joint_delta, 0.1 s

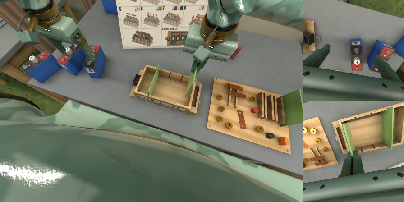R joints 96 20 -84 110 132 -119 130, 393 -37 185, -1 -1 -100, 0 100 -1, 3. L joints 54 86 -42 132 131 -117 85, 330 369 174, 0 0 -100, 0 100 0, 110. Torso joints 344. Base. Head 19 68. Camera 118 19 498, 36 12 -92, 32 -95 0

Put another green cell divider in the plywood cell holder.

R498405490439477519522497 L501500501501502499501500 B500500500
